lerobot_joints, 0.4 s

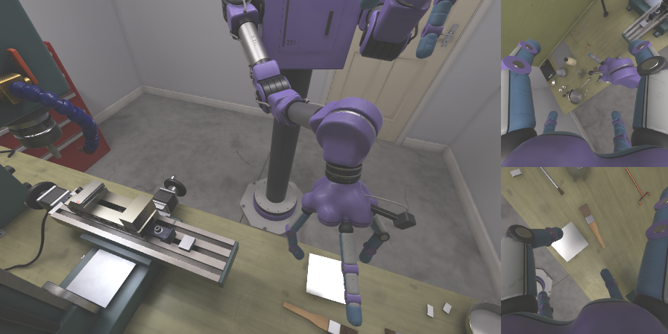R joints 53 -17 60 23 -110 144, 820 -69 153, 39 3 -92, -13 -99 -9, 113, tips 0 -66 179, 145 0 159, 0 66 179, -145 0 159. L joints 83 -22 69 112 154 -156, 741 -4 578, 57 -22 -79, -34 -94 1, 195, tips 0 110 179, 110 0 179, 0 -110 179, -110 0 179. Camera 1011 -259 619, -70 4 -71, 5 100 2
{"right_j1.pos": 52.9, "right_j2.pos": -17.4, "right_j3.pos": 60.0, "right_j4.pos": 22.7, "right_j5.pos": -110.4, "right_j6.pos": 143.5, "right_grip.pos": 58, "right_thumb_x.pos": 0.0, "right_thumb_y.pos": -66.0, "right_thumb_z.pos": 178.9, "right_index_x.pos": 144.8, "right_index_y.pos": 0.0, "right_index_z.pos": 158.8, "right_middle_x.pos": 0.0, "right_middle_y.pos": 66.2, "right_middle_z.pos": 178.6, "right_ring_x.pos": -144.8, "right_ring_y.pos": 0.0, "right_ring_z.pos": 158.8, "left_j1.pos": 83.3, "left_j2.pos": -22.0, "left_j3.pos": 69.3, "left_j4.pos": 111.6, "left_j5.pos": 154.3, "left_j6.pos": -156.2, "left_grip.pos": 100, "left_thumb_x.pos": 0.0, "left_thumb_y.pos": 109.8, "left_thumb_z.pos": 178.8, "left_index_x.pos": 109.8, "left_index_y.pos": 0.0, "left_index_z.pos": 178.8, "left_middle_x.pos": 0.0, "left_middle_y.pos": -109.9, "left_middle_z.pos": 178.8, "left_ring_x.pos": -109.9, "left_ring_y.pos": 0.0, "left_ring_z.pos": 178.8}

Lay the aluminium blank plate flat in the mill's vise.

{"right_j1.pos": 61.9, "right_j2.pos": -20.3, "right_j3.pos": 37.2, "right_j4.pos": 14.0, "right_j5.pos": -103.1, "right_j6.pos": 154.2, "right_grip.pos": 58, "right_thumb_x.pos": 0.0, "right_thumb_y.pos": -66.0, "right_thumb_z.pos": 179.0, "right_index_x.pos": 146.3, "right_index_y.pos": 0.0, "right_index_z.pos": 157.9, "right_middle_x.pos": 0.0, "right_middle_y.pos": 66.5, "right_middle_z.pos": 178.7, "right_ring_x.pos": -146.3, "right_ring_y.pos": 0.0, "right_ring_z.pos": 157.9, "left_j1.pos": 83.2, "left_j2.pos": -22.0, "left_j3.pos": 69.4, "left_j4.pos": 111.6, "left_j5.pos": 154.4, "left_j6.pos": -156.2, "left_grip.pos": 100, "left_thumb_x.pos": 0.0, "left_thumb_y.pos": 109.8, "left_thumb_z.pos": 178.8, "left_index_x.pos": 109.9, "left_index_y.pos": 0.0, "left_index_z.pos": 178.8, "left_middle_x.pos": 0.0, "left_middle_y.pos": -109.9, "left_middle_z.pos": 178.8, "left_ring_x.pos": -109.9, "left_ring_y.pos": 0.0, "left_ring_z.pos": 178.8}
